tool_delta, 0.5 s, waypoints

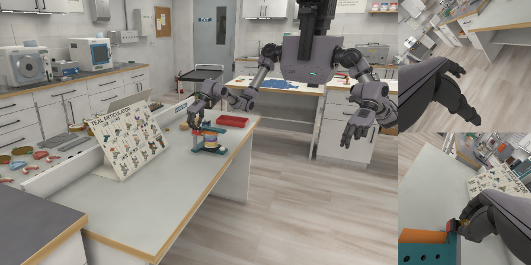R -15 494 1336, -1 100 -2, -77 -2 -63, 15, tips 13 32 123, 22 60 124, 5 66 126, -12 41 57, -27 38 53. L 620 436 999, 0 100 0, 76 0 65, 96, tips 15 10 124, 26 -103 125, 5 -104 125, -11 -40 66, -27 -37 59. Base. Camera 650, 0 37 93, 100 0 0

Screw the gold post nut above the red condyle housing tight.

R498501500500499523485t508534483i499486494m500478490r500500499l500501498 L501500500t500500500i500500500m500499500r500500500l500500500 B500500500
